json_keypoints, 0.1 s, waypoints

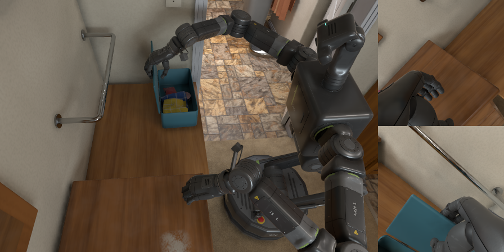R 666 -201 279, 11 2 -99, 98 14 12, 31, tips 15 26 124, 21 72 125, 4 72 125, -12 73 121, -28 75 109. L 482 313 237, 0 0 -100, -99 12 0, 50, tips 15 -14 124, 21 -79 125, 4 -80 125, -13 -80 121, -27 -81 110. Base. Camera 544 628 1021, -2 -60 -80, -100 -1 3
{"right": {"points": [652.0, -203.3, 397.9, 640.6, -204.6, 275.8, 691.0, -197.5, 281.7], "thumb": [15.3, 25.6, 123.8], "index": [20.9, 71.5, 125.4], "middle": [4.1, 72.2, 125.2], "ring": [-12.1, 72.9, 121.4], "little": [-27.7, 75.0, 109.2]}, "left": {"points": [481.9, 313.6, 357.3, 447.2, 317.6, 237.3, 516.6, 309.0, 237.3], "thumb": [14.8, -14.3, 124.0], "index": [21.1, -79.0, 124.8], "middle": [3.6, -79.6, 125.2], "ring": [-12.8, -79.5, 121.5], "little": [-27.2, -81.3, 109.6]}, "base": [0.0, 0.0, 0.000]}

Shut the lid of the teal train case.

{"right": {"points": [641.9, -205.5, 399.6, 631.1, -206.7, 277.1, 684.4, -199.7, 284.4], "thumb": [15.0, 22.0, 124.8], "index": [20.9, 71.4, 125.5], "middle": [4.1, 71.6, 125.1], "ring": [-12.1, 72.5, 121.3], "little": [-27.6, 74.1, 109.0]}, "left": {"points": [481.9, 313.5, 357.2, 447.0, 317.4, 237.3, 515.8, 309.3, 237.0], "index": [21.1, -79.1, 124.8], "middle": [3.7, -79.6, 125.1], "ring": [-12.8, -78.8, 121.5], "little": [-27.2, -81.5, 109.6]}, "base": [0.4, 0.0, 0.000]}
